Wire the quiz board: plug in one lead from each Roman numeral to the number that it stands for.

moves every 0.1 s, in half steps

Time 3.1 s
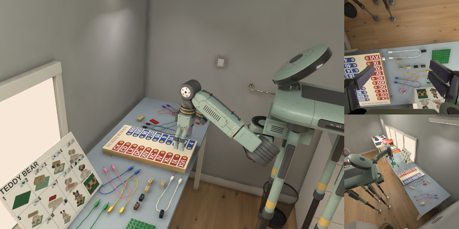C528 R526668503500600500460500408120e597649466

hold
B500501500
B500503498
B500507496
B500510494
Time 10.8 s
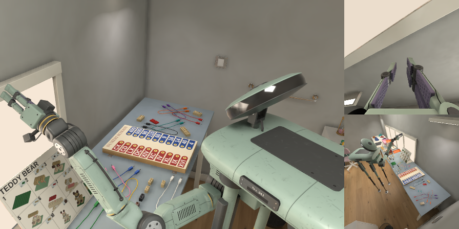C528 R386596442419464547474451417025e494686402

R483480486518490536500
R486484490520490536500
R489488493521490533500e480542536
R492490496522488531500e481540539
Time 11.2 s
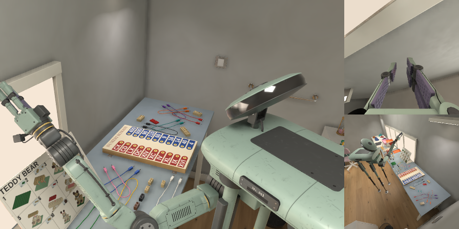C528 R384592440428439534492459409025e489695410

R496494499523486528500
R499498503525484526500
R501500504529482525500
R505502509530482522500
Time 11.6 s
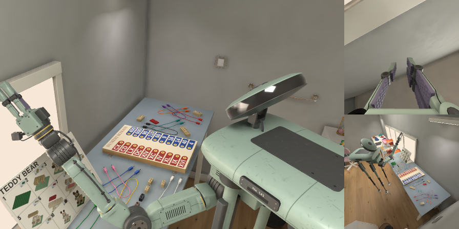C528 R384591440438422513509477403025e483704423

R504510513533482517500
R508512512533482513500
R512518517537482510500
R514520517535484506500
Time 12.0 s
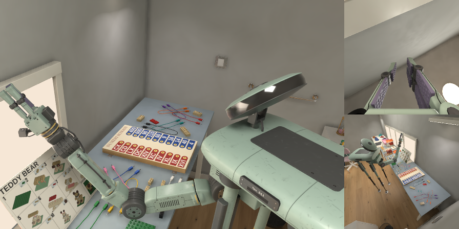C528 R386595443445417487522501403025e478713454

R508514512523490501500
hold
hold
hold
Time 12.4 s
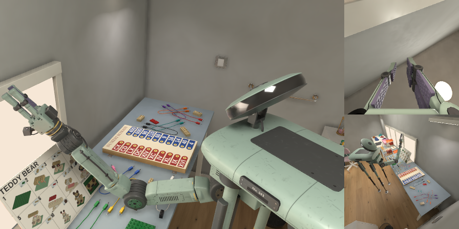C528 R386596444446419479525508404025e479713467

hold
hold
hold
R501500502
hold
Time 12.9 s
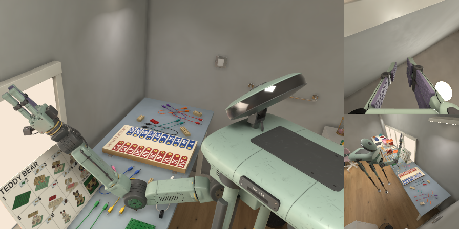C528 R386596444446419479525508404025e479713467

hold
hold
R509508508515494500500
R519518515529488499500
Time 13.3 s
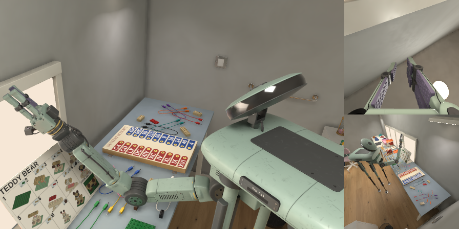C528 R388597445446420472528514405025e479713471

R523526528536486495500
R526528521539488490500e534472630
R529530518538490488500e543466625
R531534518538490486500e545462610
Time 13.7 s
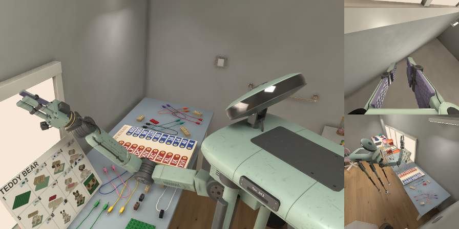C528 R393603449445435449537536414025e486708498

R533538517536492482500e550462600
R533538513538494482500e551456589
R535540510538496480500
R536544508536496480500
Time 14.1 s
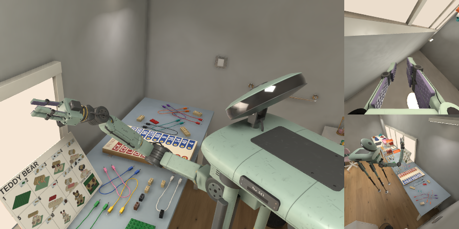C528 R400611452439459432546551427025e497700517

R533550506533498479500
R533552504533500479500
R534558502535500477500
R536562501534500475500
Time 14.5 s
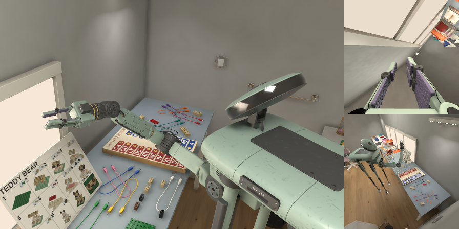C528 R408623453435486426555558441025e509690529

R534566500532502475500
R532572501532502475500e542464529
R532576503532502475500
R533580504530502474500
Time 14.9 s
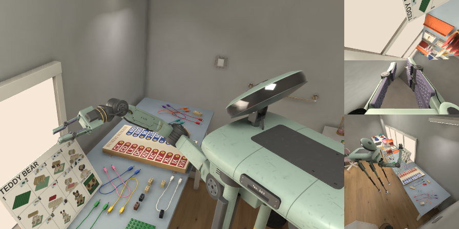C528 R415639453433515427565560453025e518682536

R535586504529502472500
R535584506529502472500
R537588510531502471500
R538592513529502472500e528474508
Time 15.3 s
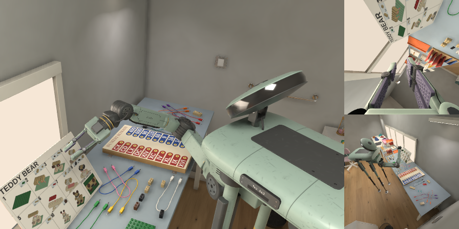C528 R422657455438543434576554463025e526674539

R540596515528502470500e525480507
R543594518526502469500
R546592521526502469500
R551598524526502469500
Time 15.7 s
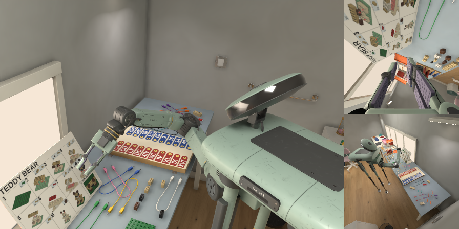C528 R432678459448566446586543471025e532670541

R552596526526502469500
R557596528525502467500
R562592531523502466500
R565588532521502466500e513490502
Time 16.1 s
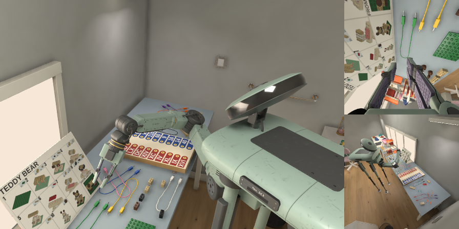C528 R444698465466585459593526475025e537665542

R567586534521502466500e513492502
R571584534518502465500e513492502
R576580535518502465500e515490502
R575574533516502466500e513492502
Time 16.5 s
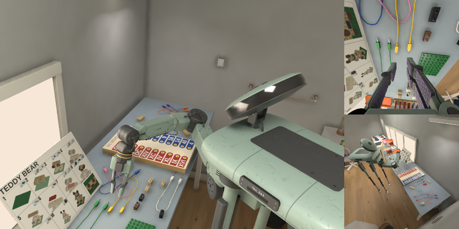C528 R460715472487595472597506476025e540664542

R546564521510502478500e505504503
R518556509e499516504
R501546502
R499534498
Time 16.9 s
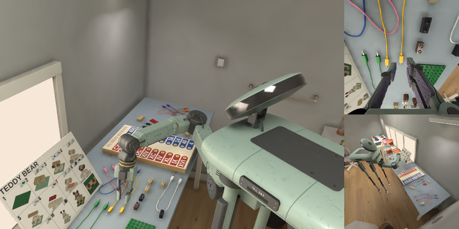C528 R464726474494596474597500475025e541666543

R499518498
hold
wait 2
R500502500
R500508500
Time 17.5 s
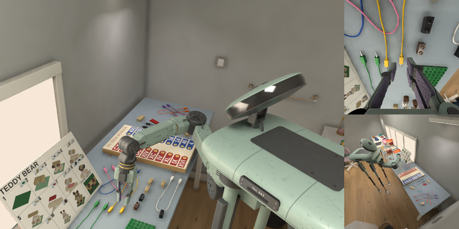C528 R464728474494597475597500475025e541667543

R500512500500502500500
R498512501
R498510501
R498512501500502500500
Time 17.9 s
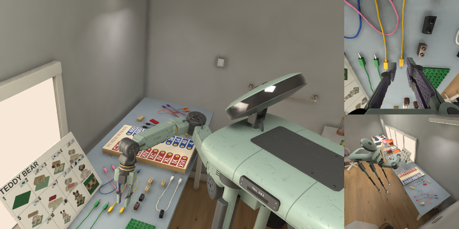C528 R464730474494597475597500475025e540668543

R500512500
R500512500502502499500
R501510502
R500510500500502500500
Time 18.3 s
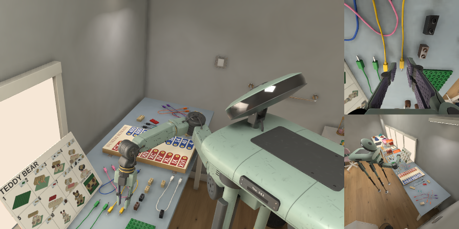C528 R464733474494597476596500473025e540668543

R500512500
R500512500
R500512500
R500512500
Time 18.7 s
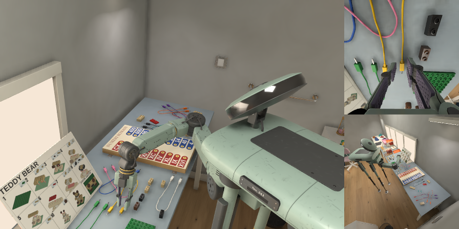C528 R464735475493597475596500473025e540670544

R500512500
R500512500
R500512500
R500512500
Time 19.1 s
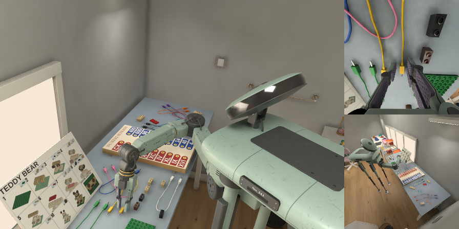C528 R464738475493597475596500473025e540671544

R500500500
hold
hold
hold
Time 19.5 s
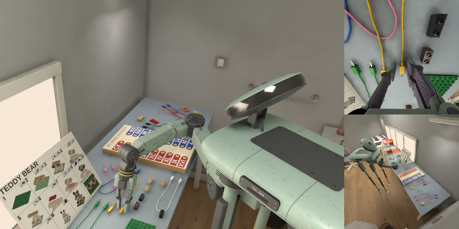C528 R464738474493597475596500473025e540671544

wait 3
R501498502501500502500
hold
R500500500
R500502500
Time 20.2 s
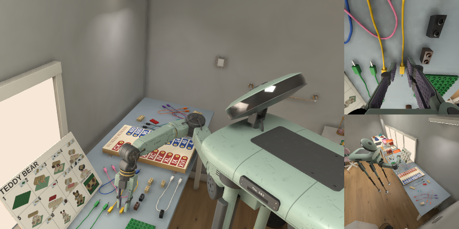C528 R464738475492597476596501473025e540671544

R500502500500500500474
hold
hold
hold
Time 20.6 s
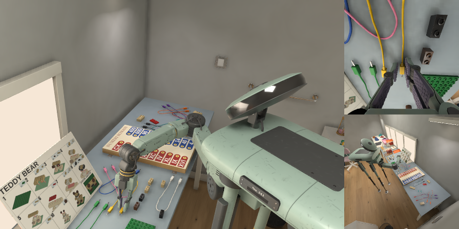C528 R464738475492597476596501473013e540671544

hold
hold
hold
hold
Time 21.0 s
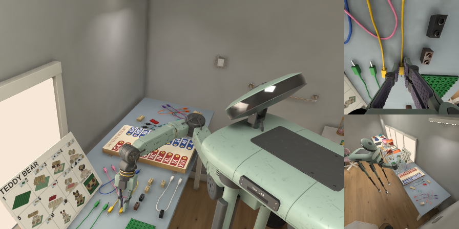C528 R464738475492597476596501473011e540671544

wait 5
R499502498
hold
hold
hold
R500488500
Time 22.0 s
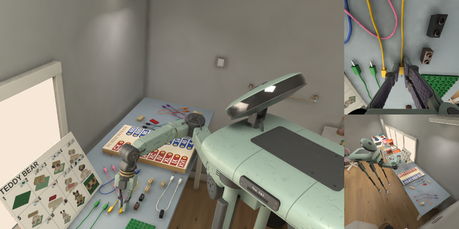C528 R464738475493597475596500473011e540671544

R500470500
R500446500502498499500
R500428500506494498500
R499410503511486496500
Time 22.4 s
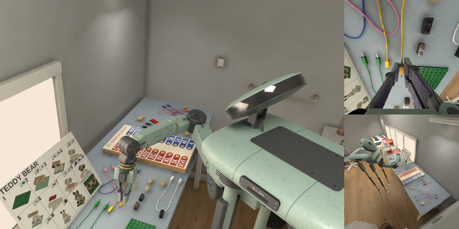C528 R464725475494597478597501475011e540665543

R497400505518476497500
R496406508522470497500e472442471
R497422511524470497500e465468475
R498430515527468498500e464484480
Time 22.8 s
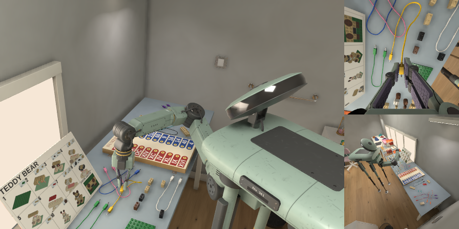C528 R463706477499600493600501496011e535654537

R497434518527468500500e474476479
R498438520525470500500
R498436521526468502500
R500438521525468505500
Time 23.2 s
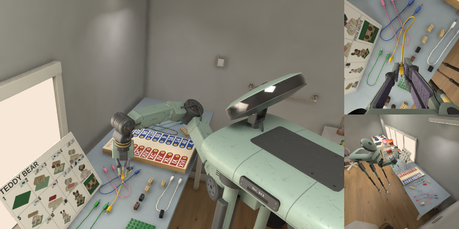C528 R463693481497599512598501520011e532647533

R501436523525468505500
R501440525523470505500
R500438525523468507500
R500440525522468510500e520482498
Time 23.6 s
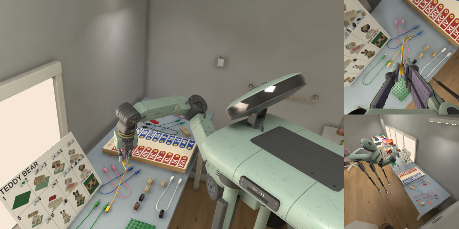C528 R463679486488596526591500542011e535640530

R501440525523468512500e524488503
R502440527521468512500
R503438529521470514500
R501434529522472516500
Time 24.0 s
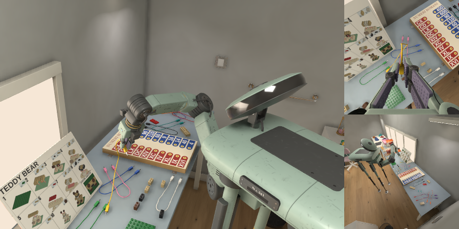C528 R464666492471589536578501562011e541638531

R501430531521472519500
R502424533521474521500
R502422535522476523500
R501420537522478524500e540512515
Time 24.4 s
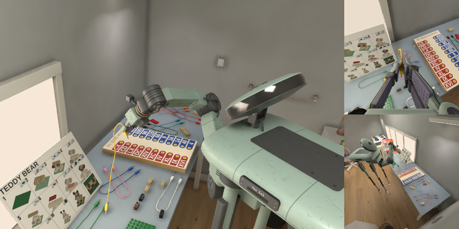C528 R464650499451577541565501576011e551637533

R500418540522478524500e539518517
R492416547522482529500e536520516
R480420550520486531500
R463430557523490533500
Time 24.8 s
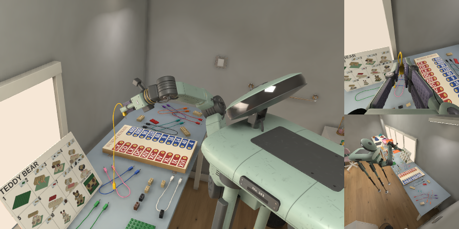C528 R461633509432558545555501584011e558642536

R446444561523494533500
R425464563521500533500
R411482565521504533500e478534515
R406500561517508526500e445548517
